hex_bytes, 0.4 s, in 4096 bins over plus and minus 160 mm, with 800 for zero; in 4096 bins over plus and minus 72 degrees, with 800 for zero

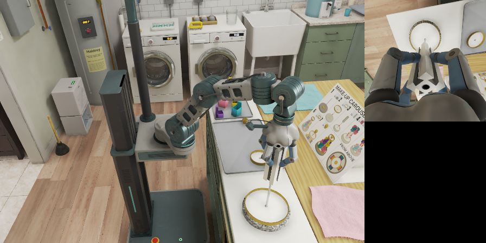R 279 677 699, 0 100 0, 79 0 62, 31, tips 0 -25 155, 25 0 157, 0 25 157, -25 0 156. Base. Camera 961, -3 59 81, 100 5 0

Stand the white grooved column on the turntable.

8017F8A24800800800E628008008007FD80D7F48007F97F17FA80D800800800800
